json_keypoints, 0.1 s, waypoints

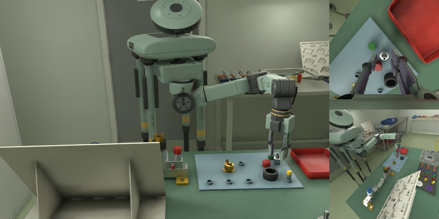R 708 197 904, 0 0 -100, 87 50 0, 36. Base. Camera 1548 -450 1425, -92 24 -32, 27 96 -5
{"arm": {"points": [708.1, 197.0, 1023.8, 684.0, 182.9, 903.8, 732.2, 210.9, 903.8]}, "base": [0.0, 0.0, 0.000]}

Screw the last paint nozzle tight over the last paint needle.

{"arm": {"points": [708.6, 196.9, 1011.8, 690.9, 187.0, 891.9, 725.3, 206.8, 891.7]}, "base": [-0.3, 0.4, 0.000]}
